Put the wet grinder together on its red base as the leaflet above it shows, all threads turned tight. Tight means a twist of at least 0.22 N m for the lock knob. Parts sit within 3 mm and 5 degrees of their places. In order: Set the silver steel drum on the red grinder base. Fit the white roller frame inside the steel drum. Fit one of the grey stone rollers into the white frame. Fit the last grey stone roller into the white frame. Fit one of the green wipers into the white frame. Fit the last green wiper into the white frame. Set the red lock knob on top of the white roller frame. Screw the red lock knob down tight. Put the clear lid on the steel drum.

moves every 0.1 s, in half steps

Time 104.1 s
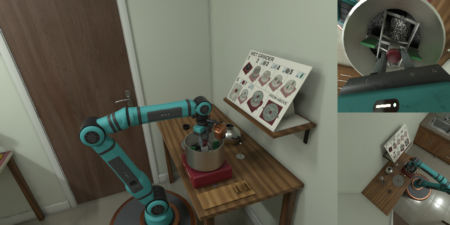C527 R526684499500600500578500562037

R497498500500642500500
R497498500500640500500
R497498500500640500500
R497498500500640500500
R497498500500640500500
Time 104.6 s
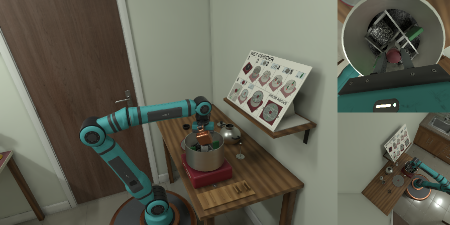C527 R526684499500600500593500464037

R497498500500640500500
R497498500500612500500
R497498500500568500500
hold
hold
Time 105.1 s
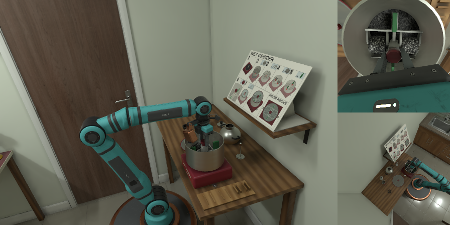C527 R526684499500600500548500412037

hold
R497498500500502500510
hold
hold
R498498501500472500500
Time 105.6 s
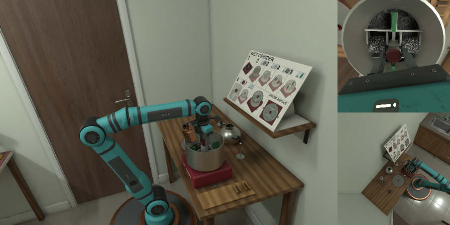C527 R526684499500600500547500412047

R498498501500430500500
R498498501500392500500
R498500501500374500500
R500500500500368500500
R500500500502368499500
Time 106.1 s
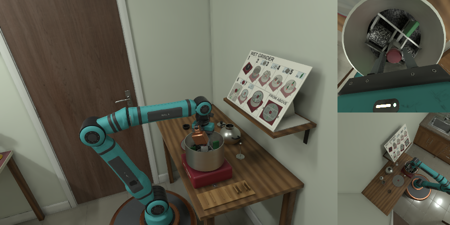C527 R526684499500600500593500464047

R499498498502368499500
R497498500502368499500
R497498500499368498500
R498498501499368498500
R498498501499368498500
